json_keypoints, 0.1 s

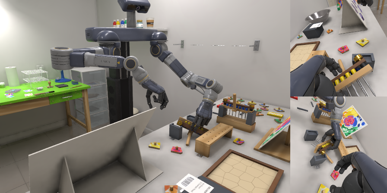R 429 -193 197, 0 0 -100, 77 64 0, 36, tips 15 21 124, 24 72 125, 6 72 125, -10 40 66, -21 39 60. L 534 -10 66, -31 -14 -94, -46 89 2, 46, tips 15 -16 124, 24 -77 125, 6 -77 125, -10 -40 66, -22 -39 60. Base. Camera 1007 -827 509, -69 66 -29, 70 72 -1
{"right": {"points": [429.1, -192.9, 316.5, 407.4, -210.5, 196.5, 450.2, -174.5, 196.5], "thumb": [15.1, 21.3, 124.3], "index": [24.1, 72.0, 125.5], "middle": [6.0, 72.3, 125.5], "ring": [-9.8, 39.9, 66.1], "little": [-21.0, 38.8, 59.5]}, "left": {"points": [571.6, 6.3, 178.9, 519.5, 19.3, 66.6, 549.5, -39.3, 65.2], "thumb": [14.6, -16.2, 124.2], "index": [23.9, -77.4, 125.5], "middle": [6.0, -76.8, 124.9], "ring": [-9.9, -40.2, 65.8], "little": [-21.5, -38.8, 59.9]}, "base": [0.0, 0.0, 0.000]}

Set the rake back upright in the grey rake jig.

{"right": {"points": [429.1, -192.9, 316.5, 407.4, -210.5, 196.5, 450.3, -174.4, 196.5], "thumb": [15.2, 21.2, 124.3], "index": [24.1, 71.4, 125.4], "middle": [6.0, 72.8, 125.4], "ring": [-9.9, 39.9, 66.3], "little": [-20.7, 38.8, 59.4]}, "left": {"points": [570.8, 6.3, 179.1, 520.6, 15.5, 66.8, 546.8, -35.6, 65.6], "thumb": [14.6, -21.7, 124.2], "index": [23.9, -72.9, 125.5], "middle": [6.0, -72.8, 124.9], "ring": [-9.9, -40.2, 65.9], "little": [-21.3, -38.8, 60.0]}, "base": [0.1, 0.2, 0.000]}
